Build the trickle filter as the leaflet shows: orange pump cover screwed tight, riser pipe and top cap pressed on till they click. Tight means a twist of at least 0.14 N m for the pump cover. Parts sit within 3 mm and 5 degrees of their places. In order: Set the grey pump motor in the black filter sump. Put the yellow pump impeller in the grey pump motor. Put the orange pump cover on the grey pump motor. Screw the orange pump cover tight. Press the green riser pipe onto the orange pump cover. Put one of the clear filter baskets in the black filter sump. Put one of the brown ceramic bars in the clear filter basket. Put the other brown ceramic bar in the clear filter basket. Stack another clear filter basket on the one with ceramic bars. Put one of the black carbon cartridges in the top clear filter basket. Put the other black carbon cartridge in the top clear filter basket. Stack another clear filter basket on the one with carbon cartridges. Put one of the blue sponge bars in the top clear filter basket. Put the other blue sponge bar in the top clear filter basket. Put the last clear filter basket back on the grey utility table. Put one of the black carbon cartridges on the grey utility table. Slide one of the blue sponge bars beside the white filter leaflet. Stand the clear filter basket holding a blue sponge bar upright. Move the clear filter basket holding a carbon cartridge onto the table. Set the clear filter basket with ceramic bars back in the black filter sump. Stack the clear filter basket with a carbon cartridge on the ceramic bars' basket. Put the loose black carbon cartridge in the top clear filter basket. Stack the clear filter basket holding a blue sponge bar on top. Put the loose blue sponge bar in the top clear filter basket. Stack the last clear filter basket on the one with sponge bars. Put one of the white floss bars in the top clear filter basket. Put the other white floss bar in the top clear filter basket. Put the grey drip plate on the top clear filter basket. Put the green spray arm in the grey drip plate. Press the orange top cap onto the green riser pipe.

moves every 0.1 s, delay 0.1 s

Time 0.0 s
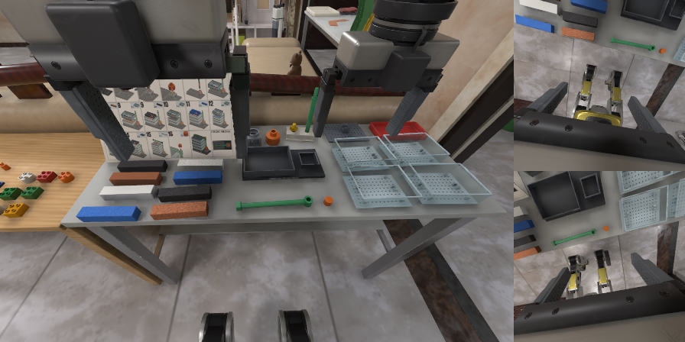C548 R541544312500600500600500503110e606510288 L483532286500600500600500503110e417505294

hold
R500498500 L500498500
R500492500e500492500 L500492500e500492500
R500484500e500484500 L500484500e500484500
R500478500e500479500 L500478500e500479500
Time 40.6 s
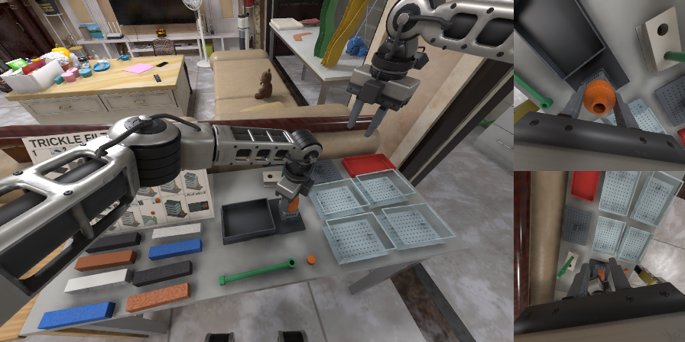C548 R564567345500600501564501423036e607514287 L526619327499600500568500573049e463544301

L501501501500551499500
L501501500500551500500
L500501500500551500500
L500501500500551500500
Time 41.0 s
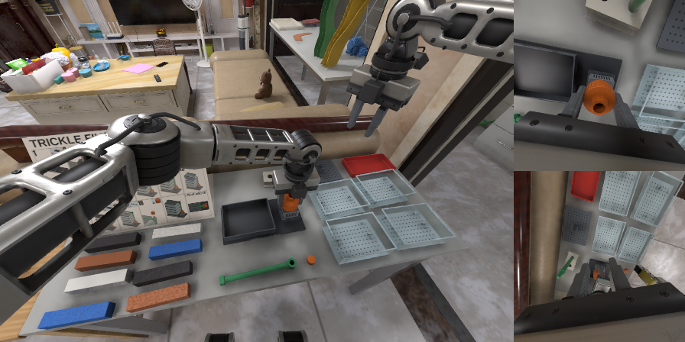C548 R564567345500600501564501423036e607514287 L526619327500600501600500506049e463543301

L500501500500551500500
L500501500500551500500
L500500500500547500500
L500500501500530500500
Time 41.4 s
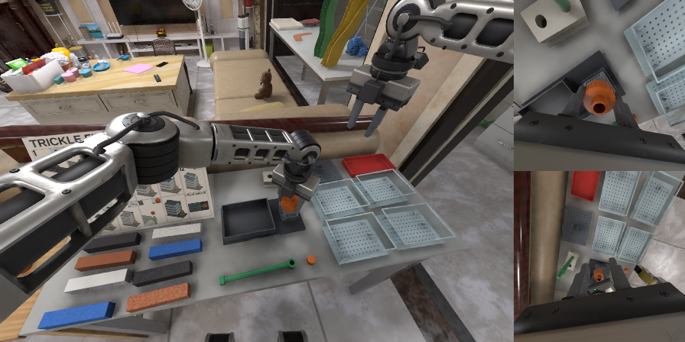C548 R564567345500600501564501423036e607514287 L527620327501600501576500435049e462543301

hold
hold
hold
L500500500500500501514
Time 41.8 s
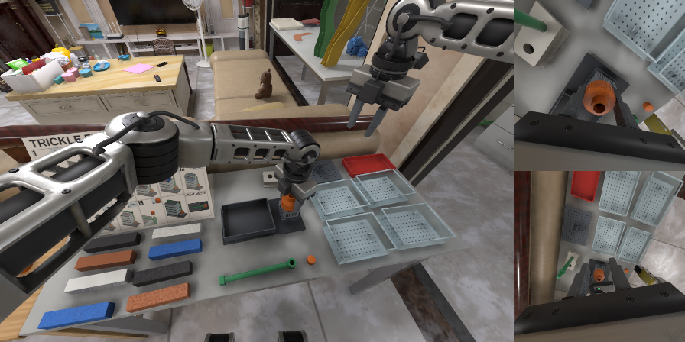C548 R564567345500600500564501423036e607514287 L527620327501600500557500417049e462543301

L500500500500500500509
L500500500500500500500
hold
L500500500500488500500
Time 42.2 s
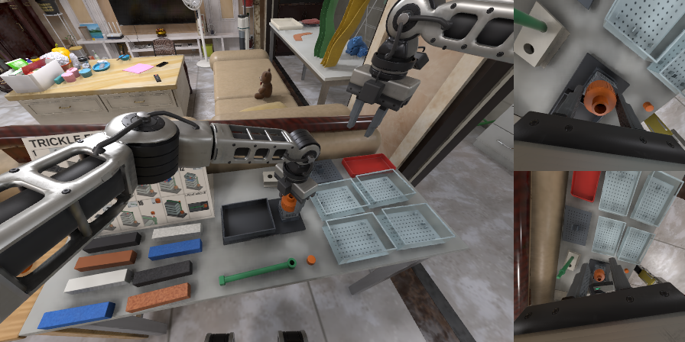C548 R564567345500600500564500423036e607514287 L527620327501600500556500417058e462543301

L500501500500467500500
L500501500500452500500
L500500500500447500500
L500499500500446500500
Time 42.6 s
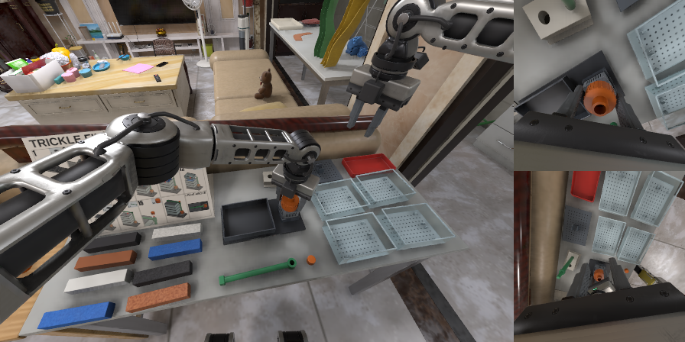C548 R564567345500600500564500423036e607514287 L526620327500600501590500456058e463543301

L500500500500446500500
L500500500500446500500
L500500500500446500500
L500500500500446500500
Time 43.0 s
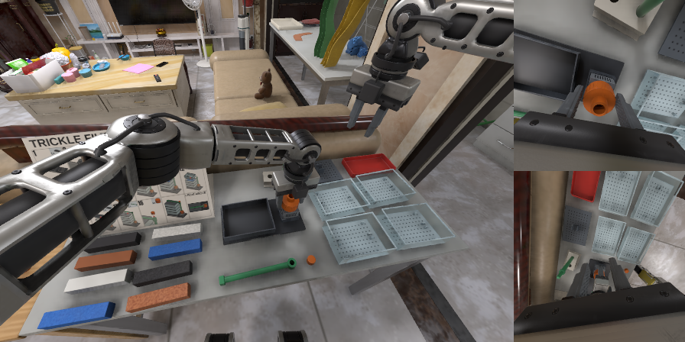C548 R564567345500600500564500423036e607514287 L526620327500600501594500535058e463544301

L500500499500446500500
L500500499500447500500
L500501500500447500500
L500501500500446500500
